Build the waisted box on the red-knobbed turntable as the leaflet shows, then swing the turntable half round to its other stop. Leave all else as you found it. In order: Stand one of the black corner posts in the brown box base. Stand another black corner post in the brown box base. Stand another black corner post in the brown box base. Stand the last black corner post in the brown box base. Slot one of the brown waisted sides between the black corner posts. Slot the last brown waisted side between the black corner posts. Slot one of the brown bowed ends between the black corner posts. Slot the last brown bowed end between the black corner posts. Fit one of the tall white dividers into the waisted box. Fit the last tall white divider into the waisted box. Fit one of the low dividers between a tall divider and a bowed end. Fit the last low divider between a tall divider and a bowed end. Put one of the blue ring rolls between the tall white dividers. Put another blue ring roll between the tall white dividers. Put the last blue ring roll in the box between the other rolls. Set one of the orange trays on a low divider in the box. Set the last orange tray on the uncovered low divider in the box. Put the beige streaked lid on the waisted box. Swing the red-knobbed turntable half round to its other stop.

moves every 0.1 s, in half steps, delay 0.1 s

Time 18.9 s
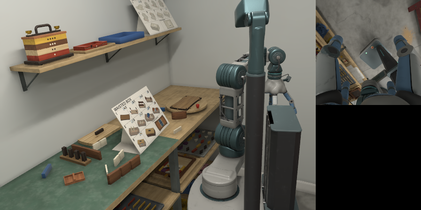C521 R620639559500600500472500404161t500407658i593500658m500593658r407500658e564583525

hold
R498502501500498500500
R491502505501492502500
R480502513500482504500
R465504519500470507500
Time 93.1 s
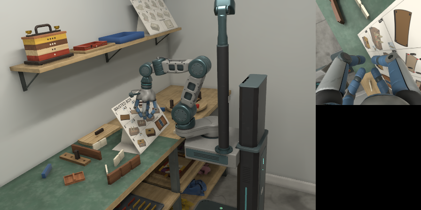C521 R463656615487599499509502600028t500477658i523500657m500524657r476500657e540586595

R415500407504462507500
R413500408504462507500
R409502413504460507500
R403506421506460506500
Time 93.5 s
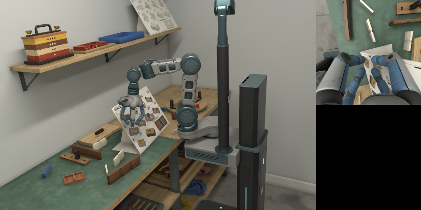C521 R445656596484599499481498598028t500477658i523500657m500524657r476500657e527583597

R393512436506458506500
R385516453507456507500
R378524476507456507500
R378528495507458507500
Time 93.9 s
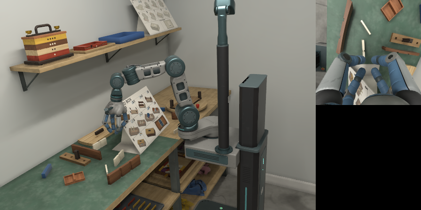C521 R422660585482598499452492587028t500477658i523500657m500524657r476500657e505585595

R378534516506460506500
R382536532504462507500
R383538543505464509500
R385538546507466507500
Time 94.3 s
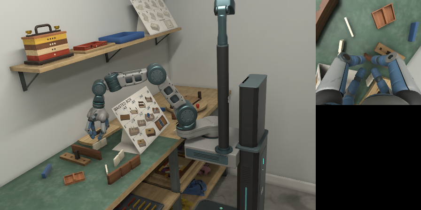C521 R397667590479598498430487570028t500477658i523500657m500524657r476500657e482595599

R393536544506468506500
R404534542506470506500
R428524535506478506500
R449516524503484505500
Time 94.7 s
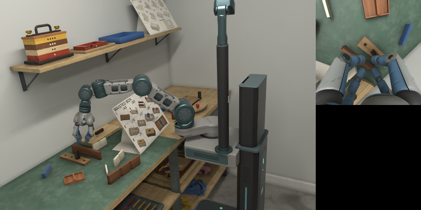C521 R378674598477597498418482554028t500477658i523500657m500524657r476500657e465611604

R471508513
hold
R499500503
hold
